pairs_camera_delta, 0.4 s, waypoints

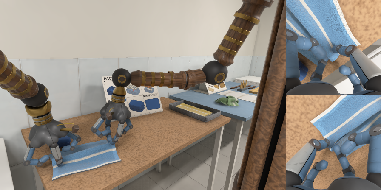R -142 201 789, -18 97 17, -61 -25 75, 3, tips 0 -11 179, 34 0 132, 1 12 179, -34 0 132. L -329 259 684, 11 93 36, 62 22 -75, 14, tips 0 7 177, 34 0 132, 1 -26 184, -34 0 132. Base. Camera 1292, 4 -96 -27

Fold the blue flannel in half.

R: position x=+0 y=+0 z=+0 grip=-3 thumb thumb_x=+0 thumb_y=+4 thumb_z=-1 index index_x=+0 index_y=+0 index_z=+0 middle middle_x=-1 middle_y=-9 middle_z=-5 ring ring_x=+0 ring_y=+0 ring_z=+0 | L: position x=+3 y=+3 z=-2 rotation rx=-1.0 ry=+0.3 rz=-0.6 grip=-14 thumb thumb_x=+0 thumb_y=+0 thumb_z=+0 index index_x=+0 index_y=+0 index_z=+0 middle middle_x=-1 middle_y=+12 middle_z=-4 ring ring_x=+0 ring_y=+0 ring_z=+0 | base forward=+0 left=+0 turn_left=+0.0
